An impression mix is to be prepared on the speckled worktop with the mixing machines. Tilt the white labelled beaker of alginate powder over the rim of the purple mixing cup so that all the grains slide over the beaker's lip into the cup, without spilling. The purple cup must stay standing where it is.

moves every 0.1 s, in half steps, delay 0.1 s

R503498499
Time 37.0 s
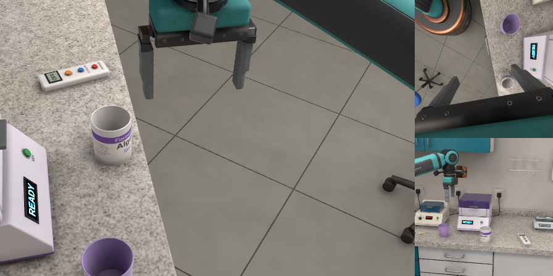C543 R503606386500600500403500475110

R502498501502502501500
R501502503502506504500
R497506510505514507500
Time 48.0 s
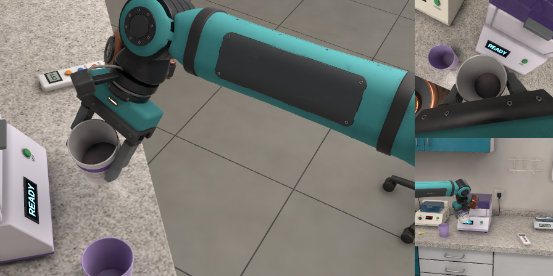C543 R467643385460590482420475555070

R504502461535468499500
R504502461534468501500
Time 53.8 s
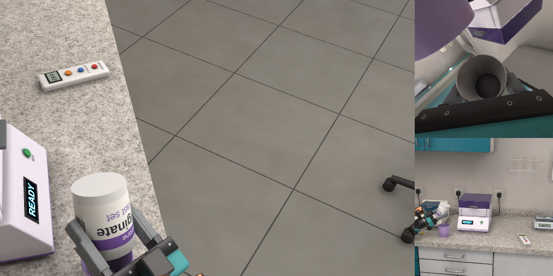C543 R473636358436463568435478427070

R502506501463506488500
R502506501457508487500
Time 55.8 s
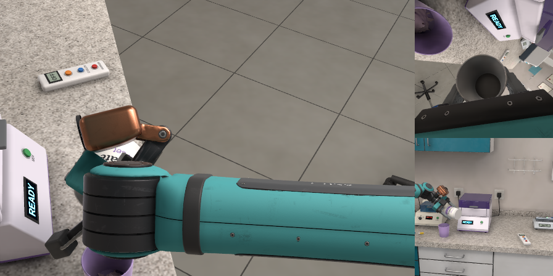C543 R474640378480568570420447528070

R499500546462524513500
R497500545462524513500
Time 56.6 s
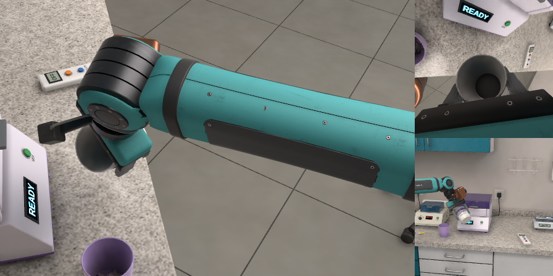C543 R472642394480589540444456571070

R492504546468524523500
R492506546467524525500
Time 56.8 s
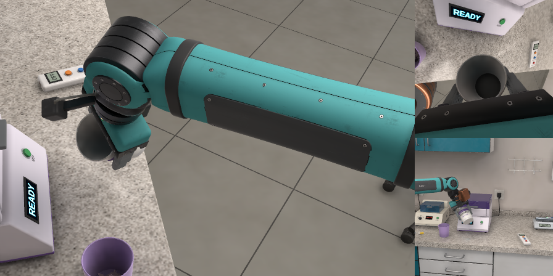C543 R471643398477592532453460579070

R492506546469524526500
R492506546471524527500
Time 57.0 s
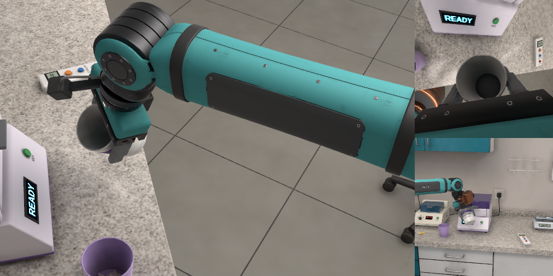C543 R470643402472593525462465585070

R492508546472524528500
R492510546471524530500
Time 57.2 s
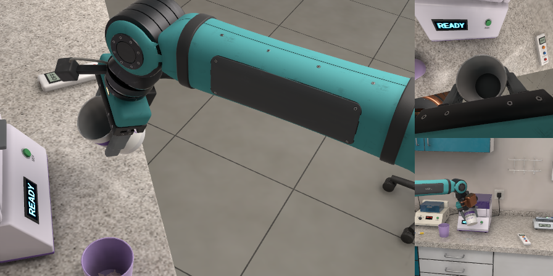C543 R469644406466592520471470591070

R490512545473524531500
R490514545475524532500
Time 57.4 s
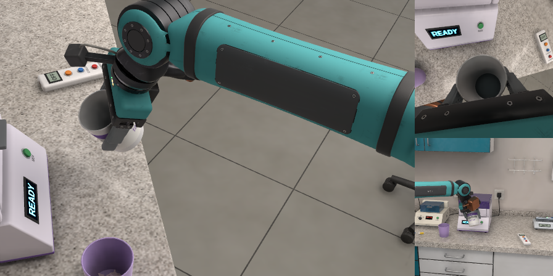C543 R468646410459590515480476595070

R491516543476524533500
R491518543476526533500
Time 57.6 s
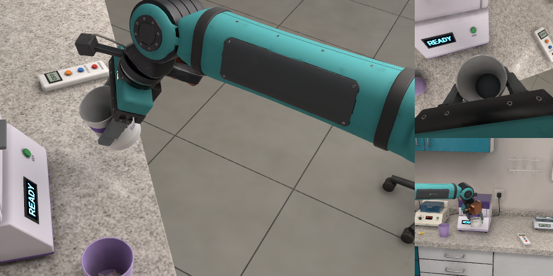C543 R467647414451587511489481598070

R492522542478526534500
R489528542480524535500
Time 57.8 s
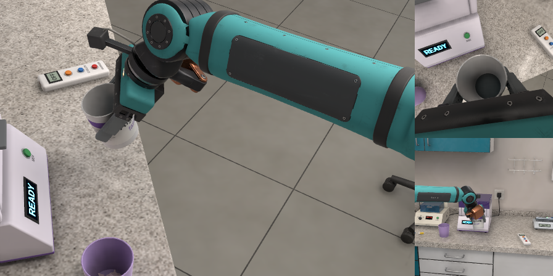C543 R466649418444582510498487599070

R491542543482524536500
R492558546483522534500
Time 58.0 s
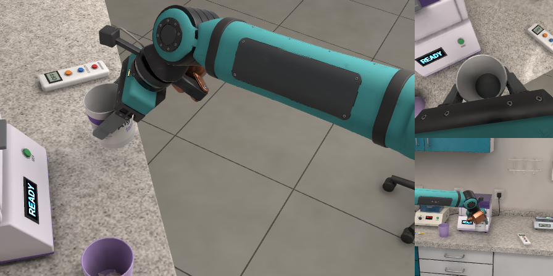C543 R465652422436576509506493600070

R496570539489516524500
R497572529495508513500
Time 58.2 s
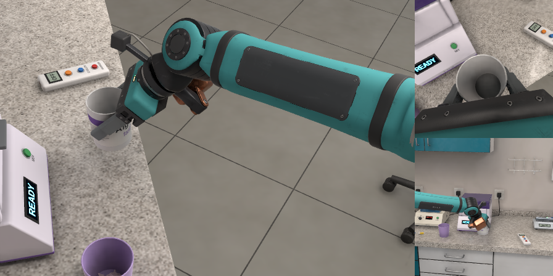C543 R464659426430571510513499599070

R501558514
R501544505
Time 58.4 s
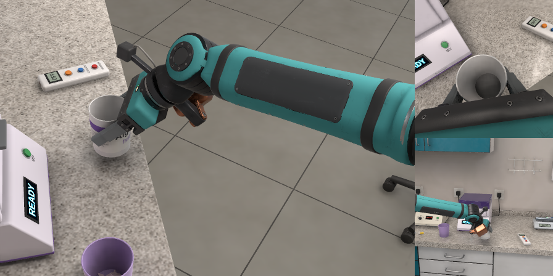C543 R464665428429569510514500599070

R502528501
R503518499
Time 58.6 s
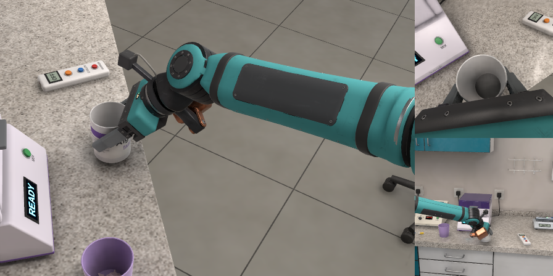C543 R464668428429569510514499599070

hold
hold
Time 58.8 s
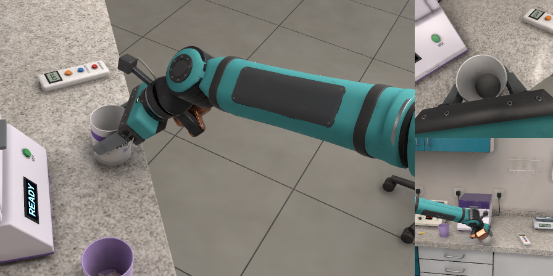C543 R464669428429569510514499599070

hold
hold
R501498498500500500540
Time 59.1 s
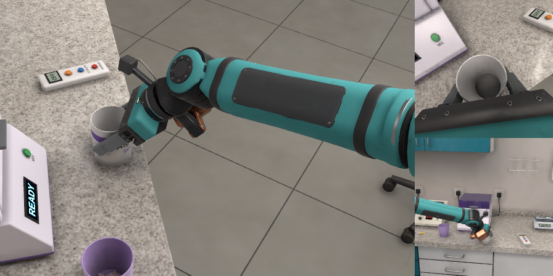C543 R464669428429569510514500599070

hold
hold
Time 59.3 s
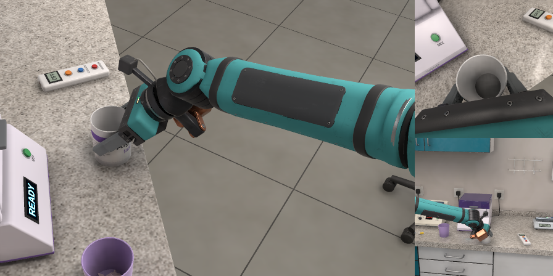C543 R464669428429569510514500599091

hold
hold
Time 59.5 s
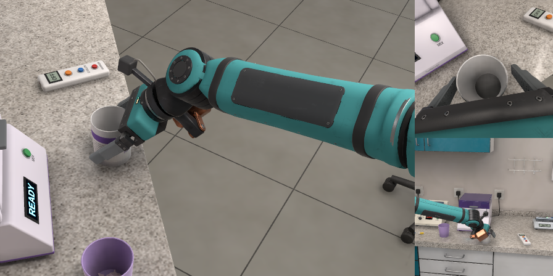C543 R464669428429569510514500599110

hold
R507492500
R515484497
R528464495499500495500
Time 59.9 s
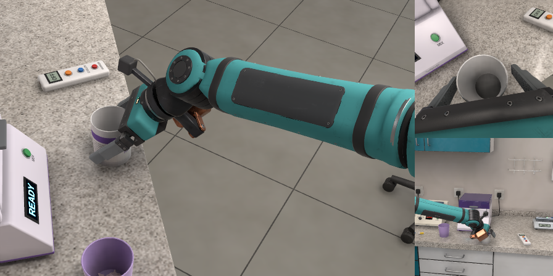C543 R464669428429569510514500599110

R546442492497500489500
R558420492496500479500
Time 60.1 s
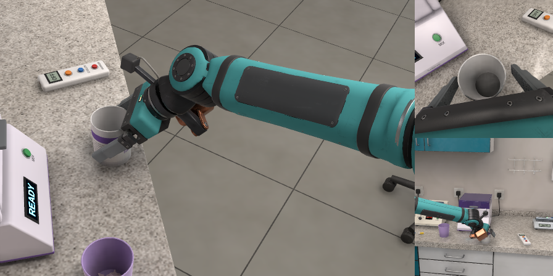C543 R467666427430571510514500599110

R563404490496500470500
R560398493497500466500
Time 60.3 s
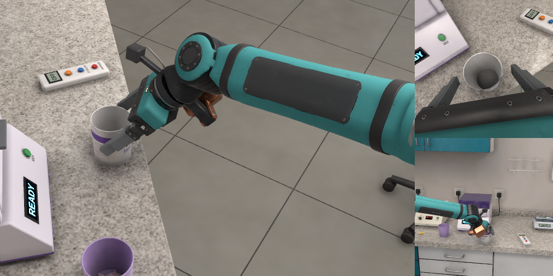C543 R472659427434575509514500599110

R552400493497502466500
R541412496496502470500
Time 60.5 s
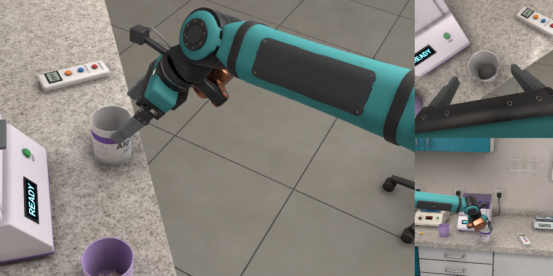C543 R477651426442581508514500599110

R528432495497500477500
R517456498
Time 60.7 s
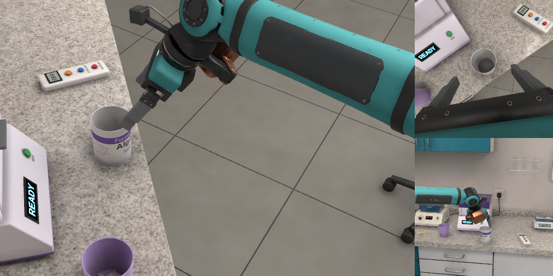C543 R480643426449586508514500599110

R508476498500500493500
R505490499499500497500
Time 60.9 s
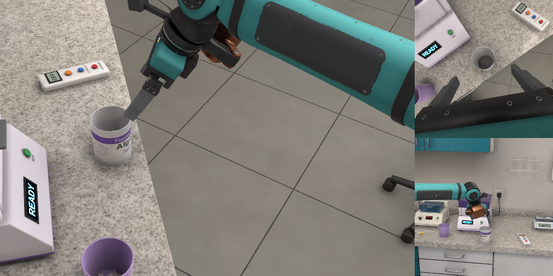C543 R481640426453588507514500599110

hold
hold
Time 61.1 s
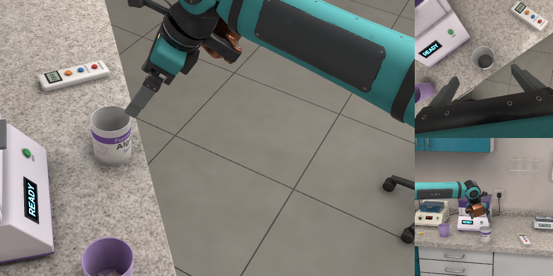C543 R481639425454588507514500599110

hold
hold
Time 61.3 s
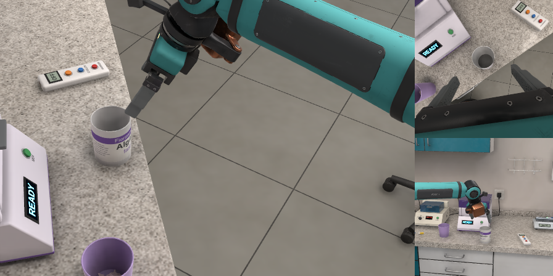C543 R481640425454588506514500599110

hold
hold
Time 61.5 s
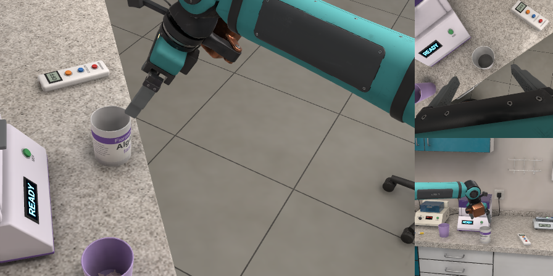C543 R481640425454588506514500599110

hold
hold
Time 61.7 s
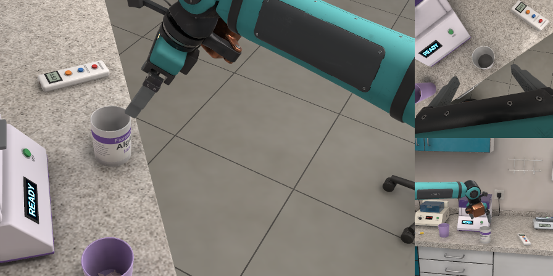C543 R481640425454588506514500599110

hold
hold
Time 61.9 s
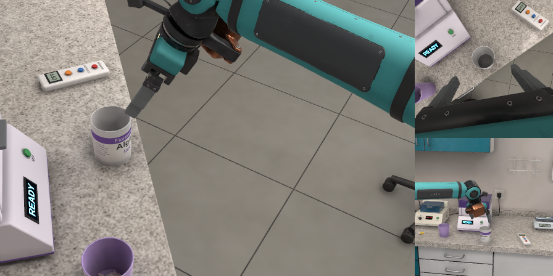C543 R481640425454588506514500599110

done
